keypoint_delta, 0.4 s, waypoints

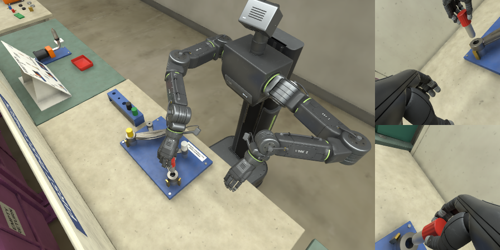R -67 798 472, 0 100 -1, -46 -1 -89, 22, tips 13 21 104, 17 55 106, 4 56 105, -10 48 102, -23 50 92. L 170 812 405, 0 100 0, 83 0 56, 52, tips 13 -7 105, 18 -71 106, 3 -72 106, -10 -72 102, -23 -74 92. Base. Camera 991, -1 77 64, 100 1 0

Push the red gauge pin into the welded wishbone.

R500506500493500486506500512t501522493i500486495m500494498r500500500l499501500 L500500500505500502497500497t500499500i500499500m500500500r500501500l500500500 B500500500
